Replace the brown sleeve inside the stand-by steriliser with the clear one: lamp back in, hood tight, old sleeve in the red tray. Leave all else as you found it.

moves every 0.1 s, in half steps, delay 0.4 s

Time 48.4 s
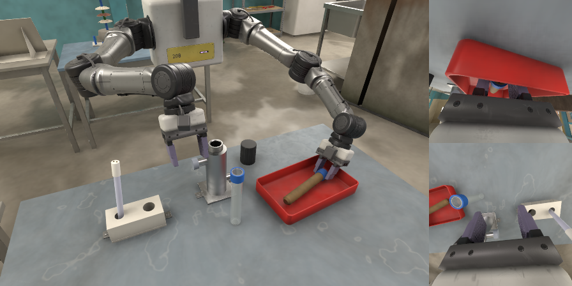C536 R488599369515593466409500459062e411570430 L589655414465589473561500421034e588594505

R540502502
R516502500498498498500
hold
hold
hold
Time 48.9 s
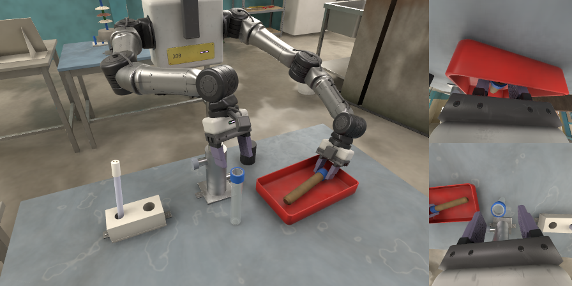C536 R512601371520592468415500447062e434569432 L589655415465589473561500421034e588594505

R502510498500500500490 L500500500500500500514
R502520496 L500500500
R503530494
R503534494
R505536493
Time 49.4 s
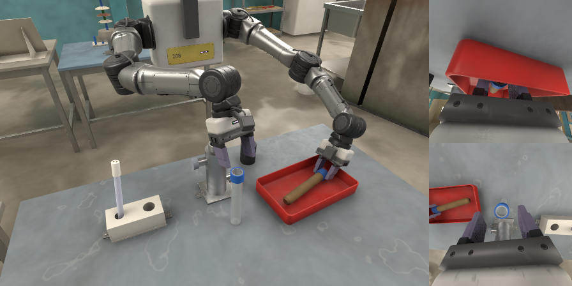C536 R513602371521592467415500447062e436569432 L589655414465589473561500421034e588594505

R503534494 L500498500500500500512
R504528496 L500482500
R502518496500500502460 L500464500
R502510498500500502460 L502448500
R502504498500500500460 L500436502500502500537
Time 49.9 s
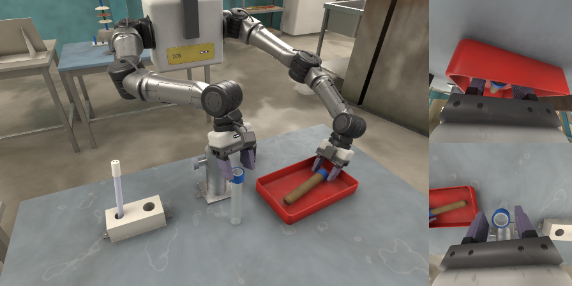C536 R514611369521592467415500447052e438573433 L589655414465589473561500421052e588594505

R500500500500500500460 L493426507502504498500e527454512
R500500500500500500462 L481422516505508493500e527452513
L469420529509516487500e528450517
L458420540511522485500
L452418545512526483500
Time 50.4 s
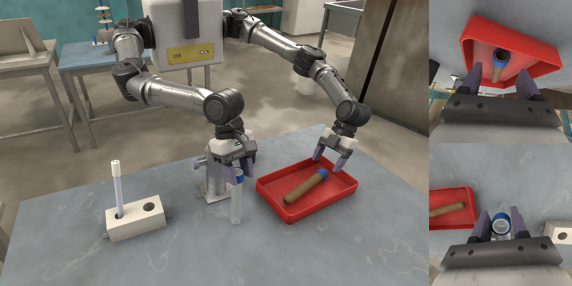C536 R514614368521592467415500447034e440575434 L588642415465590473560500420070e592589507

L450416545512526481500
L450416543510526479500
L452418543508526479500
Re500498500 L452418545508526481500e500442500
L454416543508524479500
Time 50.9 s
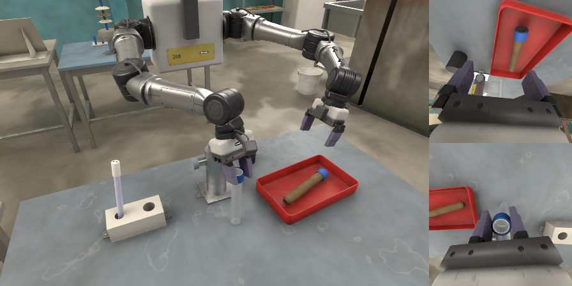C536 R514614368520592467415500447034e440575433 L578620424474596487545500411094e599575511

L455422538506522481500
L459432534504520484500
L472450525503516488500
L483470514503510492500
L491488507
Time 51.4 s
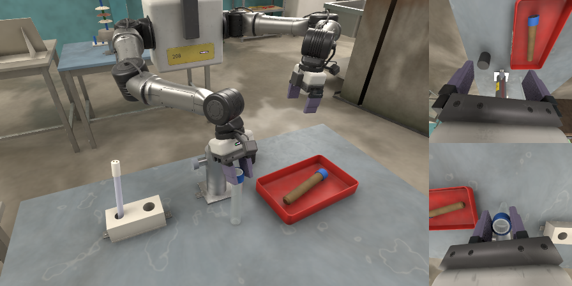C536 R514614368520592467415500447034e440575433 L565597436492600497523499403094e600560512

hold
hold
hold
R500482500
R498460502
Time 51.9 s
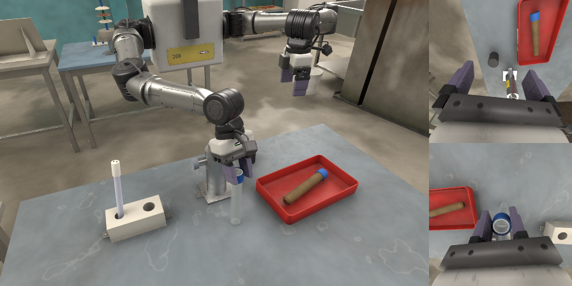C536 R514614368520592467415500447034e440575433 L559588441500600500513500401094e599553512

R497436506
R495420513
R490410525500498500500
R485404536
R482402540
R484402542500498500500
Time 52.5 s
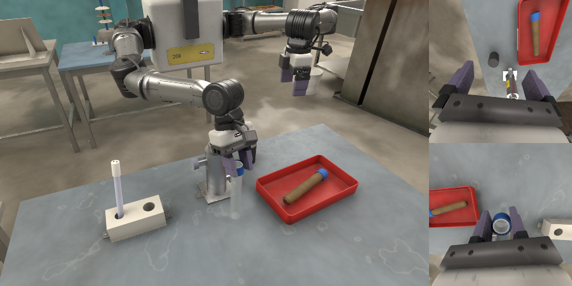C536 R514606369521592467415500447034e439571433 L559588441500600500513500401094e599553512

R482404546
R481408550502498500500
R476420563502498500500 L500498500
R471436573500496500500
R471466573 L500500500
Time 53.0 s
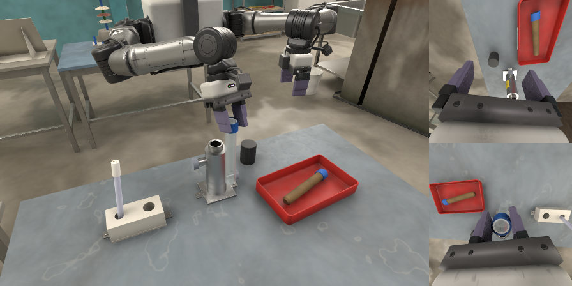C536 R510580378521592467416500446034e431559431 L559588441500600500513500401094e599553512

R474496565502498500500
R485516538502498500500
R495524513
R500520502
hold
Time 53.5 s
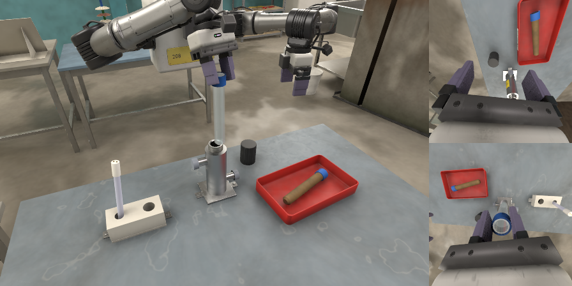C536 R503562396522592467417500444034e420551431 L559587441500600500513500401094e599553512

hold
hold
R500502500
R502504498
R502506498
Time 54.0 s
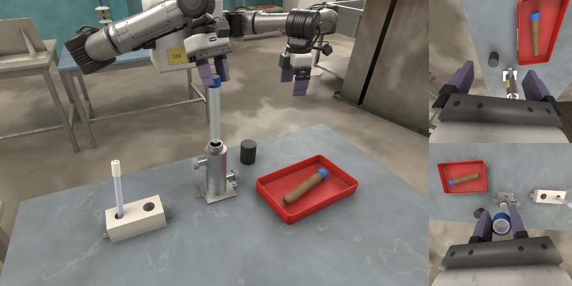C536 R501566401522592468418500443034e416553430 L559587441500600500513500401094e599553512

R500508500
R500508500
R500508500
hold
hold
hold
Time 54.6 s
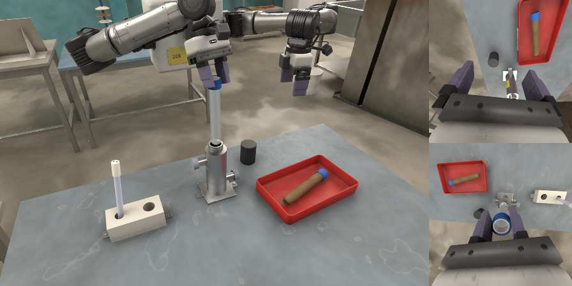C536 R501567400522592468418500443034e416554430 L559587441500600500513500401094e599553511

R498514500
R500530500
R500546500
R500556500
R500564500
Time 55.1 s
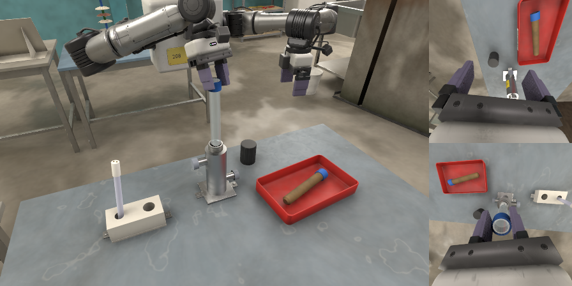C536 R501568400522592468418500443034e416555430 L559587441500600500513500401094e599553511

R500562500
R500562500
R500564500
R500564500
R500560500
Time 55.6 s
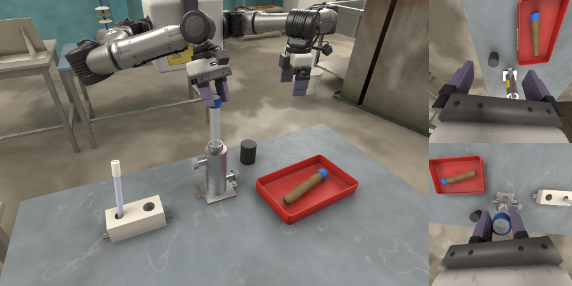C536 R501581400522592468418500443034e414562430 L559587441500600500513500401094e599553511

R500558500
R502554500
R502540500
R500526500
R500516500
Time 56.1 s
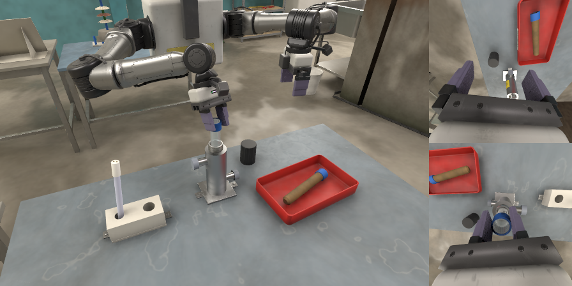C536 R501599400522592468418500443034e412571430 L559587441500600500513500401094e599553511

R500512500
R500508500
hold
hold
R500502500500500500514
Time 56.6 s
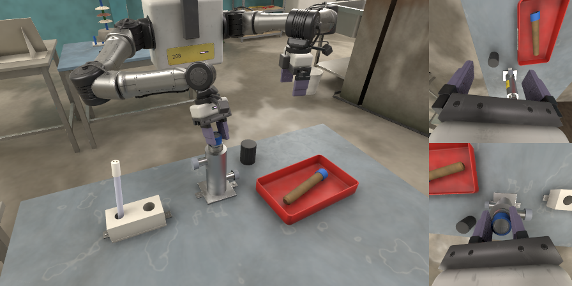C536 R501609400522592468418500443034e411577430 L559587441500600500513500401094e599553511

hold
hold
hold
hold
R500500500
R498492502500500500508
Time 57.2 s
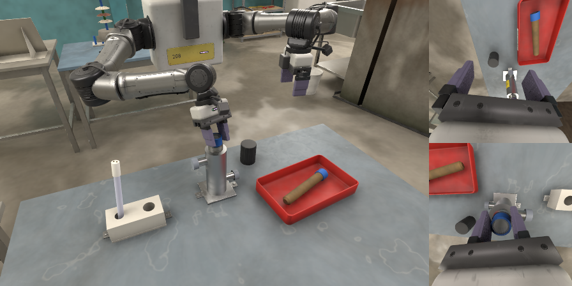C536 R501610400522592468418500443042e411577430 L559587441500600500513500401094e599553511

R496476504
R488456505500502500490
R478442504
R457446490500508500500
R429468469500514500500
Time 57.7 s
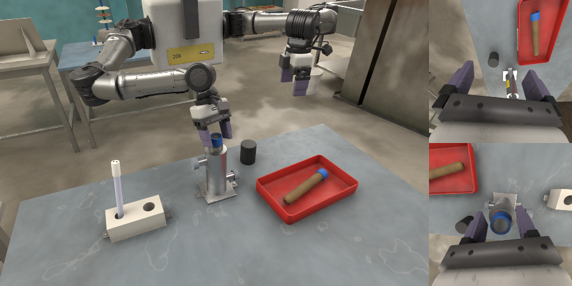C536 R501608401522592468418500443056e411577430 L559587441500600500513500401094e599553511

R411486454502518500500
R405496449502520502500
R405498447500522502500
R405496447500520500500
R405496449500520500500
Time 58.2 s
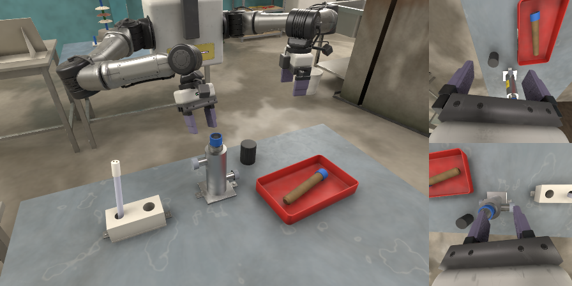C536 R489597397520592467414500450046e404571431 L560587441500600500513500401094e599553512

R405496449500522502500
R405496447500520502500
R405496447500520500500
R409498450500520500500
R415498454502518500500
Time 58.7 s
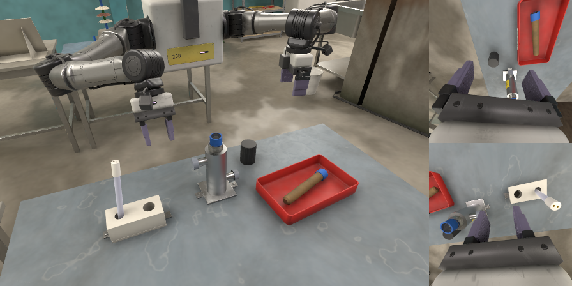C536 R462596382512593464405500468046e387571434 L559587441500600500513500401094e599553512

R432496464500514500500
R456496476500510500500
R477498486500506502500e494488503
Re500494500
hold
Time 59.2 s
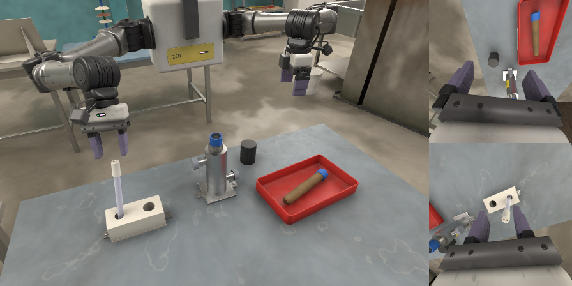C536 R438595369506593464401501485046e376570438 L559587441500600500513500401094e599553512

hold
hold
R500510498500500500491
R502522496
R501530494
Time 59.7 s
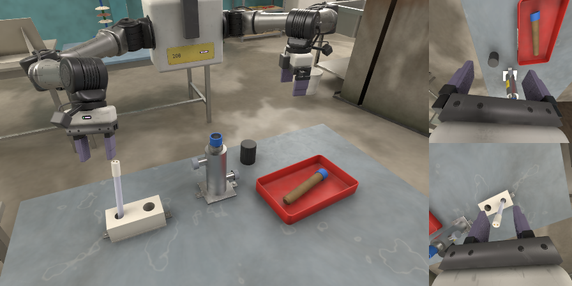C536 R433595366504593463401500489046e375569439 L559587441500600500513500401094e599553511

R501534492
R501538492
R503536492498500498500
R501528494
R500520496500500500500
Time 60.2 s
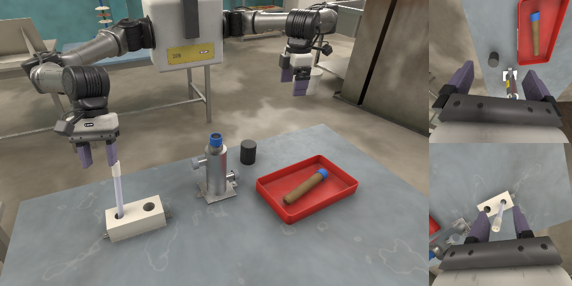C536 R433600365504593464401500489040e375571439 L559587441500600500513500401094e599553511

R500510496
hold
hold
R500500500500500500463
hold
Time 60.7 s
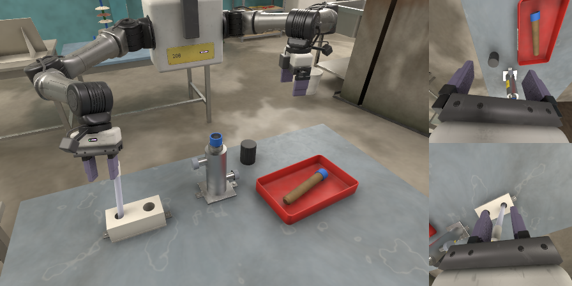C536 R434607363504593463401500489037e376574439 L559587441500600500513500401094e599553511

hold
hold
hold
hold
hold
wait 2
